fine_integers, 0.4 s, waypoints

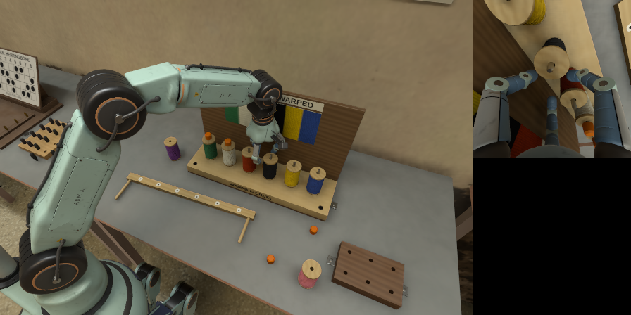R 489 -288 122, 9 0 -100, -50 87 -4, 52, tips 0 -34 147, 30 17 147, -30 17 147. Base. Camera -62 -487 753, 59 31 -75, 43 -90 -4
48880,-28808,12172,-7889,29515,-282,5237,0,-3432,14686,2956,1696,14672,-2968,1688,14664,0,0,0

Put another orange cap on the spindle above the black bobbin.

48909,-28775,5887,-7877,29508,-308,5233,0,-3416,14703,3006,1725,14647,-3016,1732,14654,2,-1,0
